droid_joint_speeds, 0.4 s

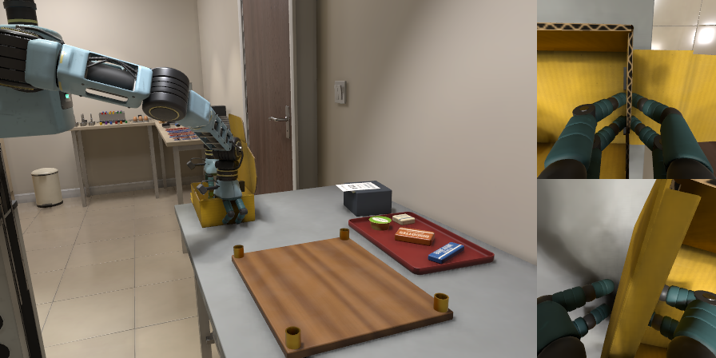R joints 76 4 -119 56 97 -61 -48, 492 -38 -1, -6 -2 -100, -20 98 -1, 23, tips 19 -20 109, 19 19 108, -19 18 108, -19 -28 112. L joints 81 29 -117 73 93 -59 -48, 508 183 23, -4 0 -100, 6 100 0, 0, tips 18 8 130, 19 -5 130, -19 -5 131, -19 7 132. Torso joints 766. Base. Camera 236 -1130 401, 32 92 -24, 94 -34 -4

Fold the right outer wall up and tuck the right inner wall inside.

[0.13, 0.14, 0.03, 0.25, 0.02, -0.03, 0.39, 0.88, 0.000, 0.014, 0.001, 0.000, -0.012, 0.002, 0.000, -0.013, 0.000, 0.000, 0.000, 0.000, 0.01, 0.01, 0.00, 0.02, -0.01, 0.00, 0.01, 1.00, 0.000, 0.000, 0.000, 0.000, 0.000, 0.000, 0.000, 0.000, 0.000, 0.000, 0.000, 0.000, 0.000, 0.000, 0.000, 0.000]
